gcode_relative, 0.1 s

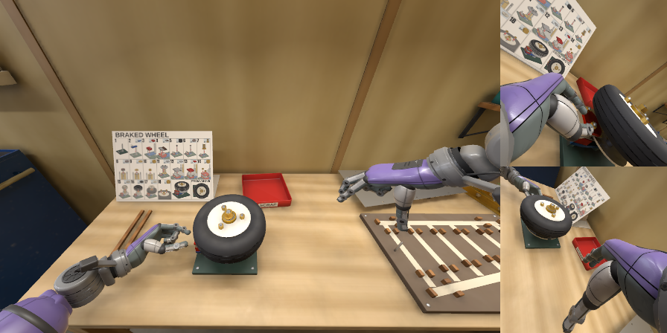R 416 -266 1070, 0 0 -100, 70 71 0, 96, tips 15 -12 123, 23 106 124, 6 106 125, -10 40 66. L 445 190 915, 9 -98 -18, -100 -9 -1, 10, tips 14 -29 124, 16 -64 125, 7 -44 70, -10 -41 65. Base. Head 0 34. Camera 165 0 1358, 83 0 -56, 0 -100 0

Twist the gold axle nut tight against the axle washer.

T2 G91 G1 X3.3 Y2.9 Z17.3 A1.0 B-0.5 C-2.5 S17.6
T2 M100 (middle) -1.0 0.2 1.0
